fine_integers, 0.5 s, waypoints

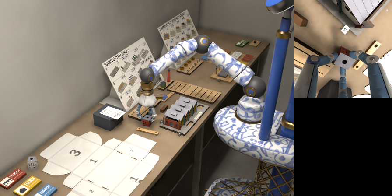R 514 283 28, 0 0 -100, -15 99 0, 36, tips 0 -23 145, 24 13 146, -24 13 146. Base. Camera -354 1691 1180, 45 -72 -53, -85 -52 -1
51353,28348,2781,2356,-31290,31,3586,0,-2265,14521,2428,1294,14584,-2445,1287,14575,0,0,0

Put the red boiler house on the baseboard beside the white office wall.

50921,27184,5086,2289,-31370,-34,2086,0,-1365,14121,826,595,13883,-851,625,13894,0,8,0
